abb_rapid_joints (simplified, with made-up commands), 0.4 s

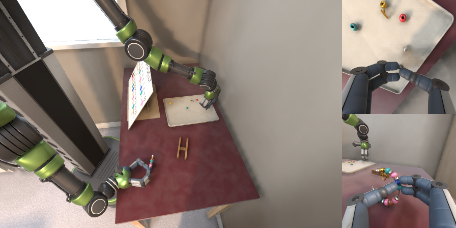R joints 14 5 36 87 -86 -60, 471 -93 58, 80 60 4, 58 -79 19, 4, tips 0 -11 129, 12 9 130, -12 10 130. L joints 12 26 46 -33 -46 -122, 625 382 32, -2 -3 -100, 61 79 -3, 0, tips 0 9 130, 12 -9 131, -12 -5 129. Torso joints 755. Base. Camera 625 -303 732, -20 61 -77, 94 35 2
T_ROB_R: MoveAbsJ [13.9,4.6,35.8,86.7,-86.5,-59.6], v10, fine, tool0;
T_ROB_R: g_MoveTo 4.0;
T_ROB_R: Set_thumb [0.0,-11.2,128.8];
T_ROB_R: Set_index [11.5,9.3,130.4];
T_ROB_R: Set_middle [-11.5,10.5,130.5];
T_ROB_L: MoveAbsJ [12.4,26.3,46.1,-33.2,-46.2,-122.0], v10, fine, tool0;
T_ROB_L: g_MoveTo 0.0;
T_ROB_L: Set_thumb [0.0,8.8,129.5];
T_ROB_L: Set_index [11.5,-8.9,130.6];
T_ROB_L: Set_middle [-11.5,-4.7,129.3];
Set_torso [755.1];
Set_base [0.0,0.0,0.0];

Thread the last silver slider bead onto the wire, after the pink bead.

T_ROB_R: g_MoveTo 0.0;
T_ROB_R: Set_thumb [0.0,-7.3,126.8];
T_ROB_R: Set_index [11.5,6.0,128.5];
T_ROB_R: Set_middle [-11.5,2.6,124.6];
T_ROB_L: Set_thumb [0.0,6.2,128.3];
T_ROB_L: Set_index [11.5,-5.9,129.6];
T_ROB_L: Set_middle [-11.5,-4.9,129.3];
Set_base [0.0,0.1,0.0];
